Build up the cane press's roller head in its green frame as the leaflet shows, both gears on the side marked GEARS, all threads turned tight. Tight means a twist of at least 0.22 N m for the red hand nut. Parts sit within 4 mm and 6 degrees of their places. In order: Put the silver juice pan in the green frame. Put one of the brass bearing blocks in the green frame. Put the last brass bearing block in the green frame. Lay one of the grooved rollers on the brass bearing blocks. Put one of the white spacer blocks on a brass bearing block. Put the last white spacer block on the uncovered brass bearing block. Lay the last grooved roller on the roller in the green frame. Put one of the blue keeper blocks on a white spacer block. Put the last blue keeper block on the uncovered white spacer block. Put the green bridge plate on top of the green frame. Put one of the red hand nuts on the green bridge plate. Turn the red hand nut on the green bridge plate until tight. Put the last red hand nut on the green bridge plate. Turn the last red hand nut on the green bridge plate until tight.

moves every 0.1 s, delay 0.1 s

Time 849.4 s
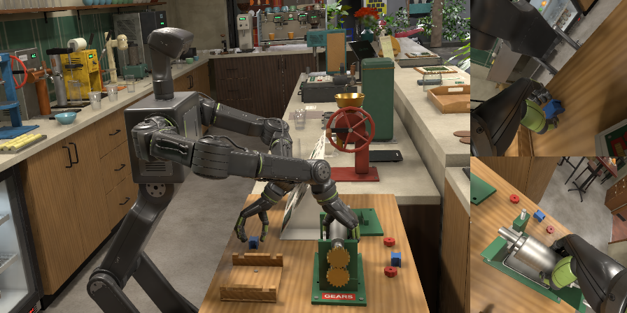C516 R560667581476596511596526487032t515524624i520571625m504570625r488572621l472588609e482590547 L504686639495597477598500479041t515481624i521426625m504425625r488425622l473423609e529619713

Rt500501500i500500501m500500501r500500501
Rt500498500i500503500m500503500r500503500l500502499 Lt500498500i500502500m500501500r500505500l500505500
R499498501t500496500i499504500m500505500r500505500l500504499 Lt501488497i500505498m500501499r500503500l500502500
Rt500489500i500510499m500511499r500511499l500509496 Lt503472489i499514495m500506497
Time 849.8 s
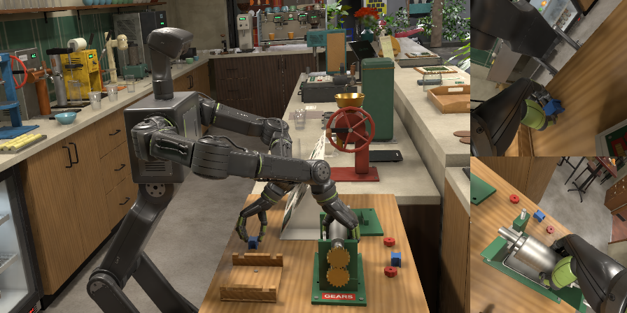C516 R560667582476596511596525487038t515521624i520574625m504573625r488574622l472590609e482590547 L504686639495597477598500479026t515473624i521433625m504431625r488434622l472432609e529619712

Rt500487500i500512500m500511500r500510500 Lt505458480i499523492m500513496r500503500l500503500
Rt500490500i501507500l500503499 Lt505461481i499524491r500507498
Rt500497500m500503500l500498501 Lt505463482i500525491m501513496r501508497l500502500
Rl500494503 Lm501513495
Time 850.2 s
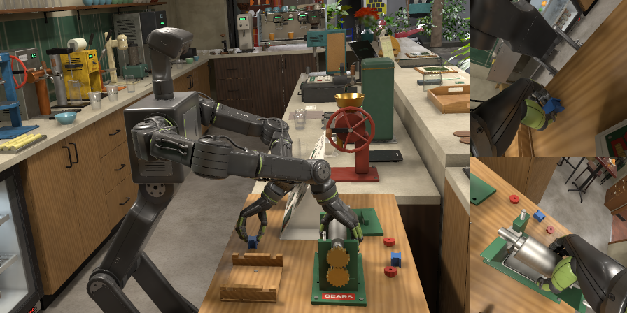C516 R560667581476596511596525487059t515509624i521584625m504583625r488584622l472597606e482590547 L504686639495597476598500479021t515469623i520432625m503433625r487437621l472435609e529619712

Rl500492503 Lt504464483r501505499
R498493501l500492502e501494501 L500494501t502466484i498523492m500511496r500503499
R499483501 L501484501500499500500t502468486i498521493m500510497
R499470502 L507471497500494500500t501470488i498519494m501509497
